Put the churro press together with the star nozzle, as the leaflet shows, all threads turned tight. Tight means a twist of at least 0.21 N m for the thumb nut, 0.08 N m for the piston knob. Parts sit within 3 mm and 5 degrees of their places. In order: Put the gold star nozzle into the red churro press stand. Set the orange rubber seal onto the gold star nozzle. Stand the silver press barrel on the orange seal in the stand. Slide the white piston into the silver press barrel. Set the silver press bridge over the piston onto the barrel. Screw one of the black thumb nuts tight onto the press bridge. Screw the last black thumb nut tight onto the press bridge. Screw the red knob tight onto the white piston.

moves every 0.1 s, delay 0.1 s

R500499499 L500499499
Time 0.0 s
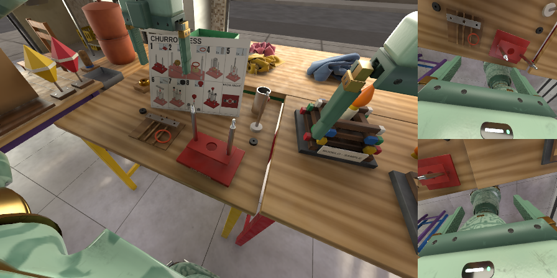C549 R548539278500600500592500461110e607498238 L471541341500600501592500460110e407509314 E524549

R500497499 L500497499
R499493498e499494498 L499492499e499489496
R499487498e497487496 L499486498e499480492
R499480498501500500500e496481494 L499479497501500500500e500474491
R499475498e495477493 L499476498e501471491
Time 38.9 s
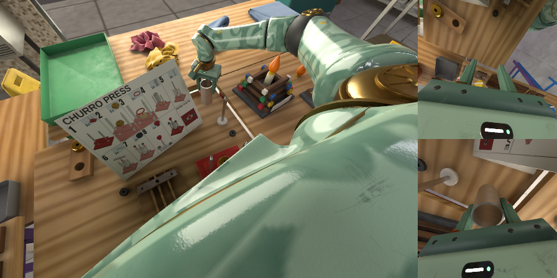C562 R493619378499600501406499533056e557548347 L387567253500600500564500423046e375520182 E461562

R500443500e506472503
R500443500e505471502
R501444499
R501447499
R500450500
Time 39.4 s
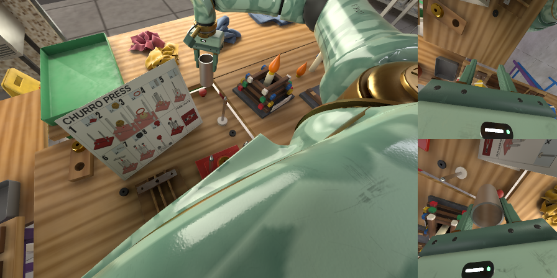C562 R493591378500600501406499533056e560534348 L387567253500600500564500423046e375520182 E461562

R500458500
R500468500
R500482499
R500493499
hold
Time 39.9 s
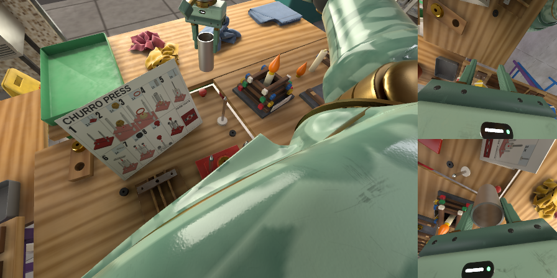C562 R493580378500600500406500533056e560528348 L387567253500600500564500423046e375520182 E461562

R500499500
hold
B495496496
B487490489
B478484481
B470479475
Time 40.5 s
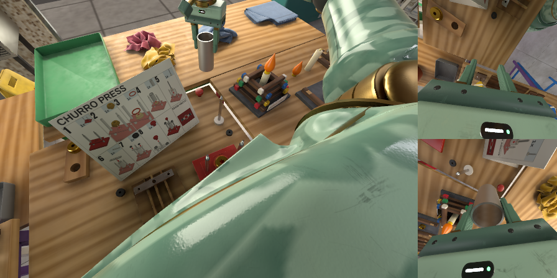C562 R493580378500600500406500533056e560528347 L387567253500600500564499423046e376520182 E461562

B464475470
B460473467
B460472466
B462473468
B466477472
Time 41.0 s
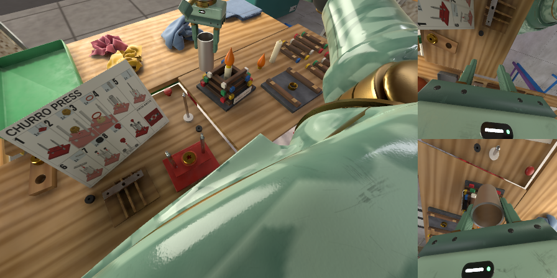C562 R493579378500600500406500533056e559528348 L387567253500600500564500423046e375520182 E461562

B473481478
B482487485
B491494493
hold
hold
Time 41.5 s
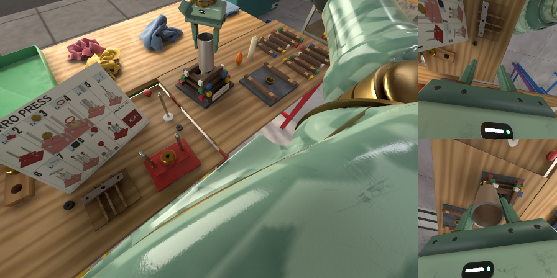C562 R493580378500600500406500533056e560528348 L387567253500600500564500423046e375520182 E461562

hold
hold
R495498486
R487497472
R482494461
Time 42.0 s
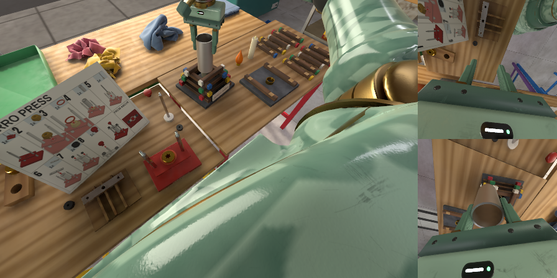C562 R491579373500600501406500533056e559528347 L387567253500600500564500423046e375520182 E461562

R480492455
R479491453
R479490452
R479489452
R479489452
